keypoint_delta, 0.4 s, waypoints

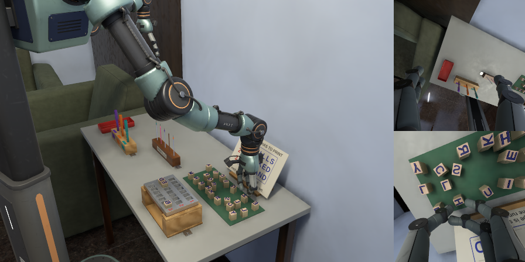R 165 681 929, -1 100 0, -26 0 97, 5, tips 0 -19 146, 12 18 146, -12 -12 128. L -242 358 1581, 0 100 0, 78 0 -62, 126, tips 0 75 145, 12 -74 147, -12 -74 147. Base. Camera 733, 0 44 90, 100 1 0

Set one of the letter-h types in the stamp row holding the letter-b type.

R500518501498500505501499496t500500500i500500500m500500500 L500500500 B500500500
